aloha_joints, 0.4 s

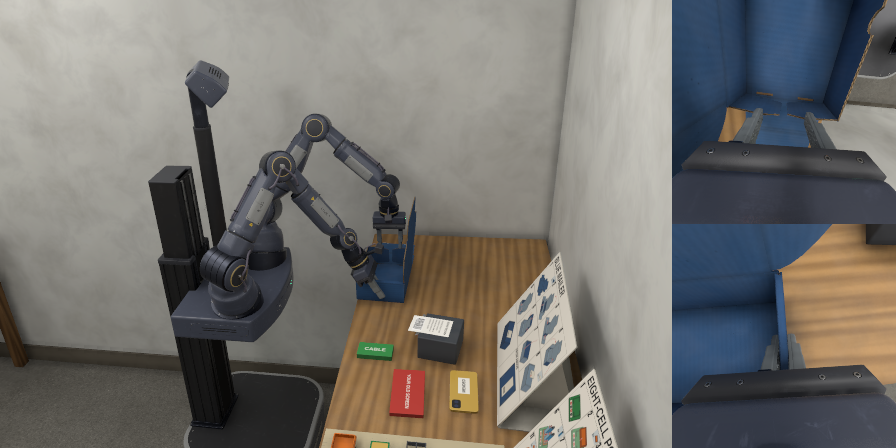R joints -64 61 -41 108 -11 8 52, 492 9 30, 52 -3 -86, -4 -100 1, 10. L joints -1 34 -4 95 -23 52 -78, 497 244 80, 2 0 -100, -100 0 -2, 60. Torso joints 477. Base. Camera 711 -1629 1127, -19 87 -45, 98 18 -6
[-0.011, 0.595, -0.064, 1.650, -0.400, 0.904, -1.360, 0.55, -1.108, 1.071, -0.707, 1.878, -0.197, 0.141, 0.900, 0.09, 0.477, 0.000, 0.000, 0.000]

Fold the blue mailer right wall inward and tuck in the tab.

[-0.003, 0.618, -0.067, 1.655, -0.399, 0.888, -1.359, 0.56, -1.129, 1.082, -0.725, 1.859, -0.197, 0.189, 0.903, 0.00, 0.476, 0.000, 0.000, 0.000]
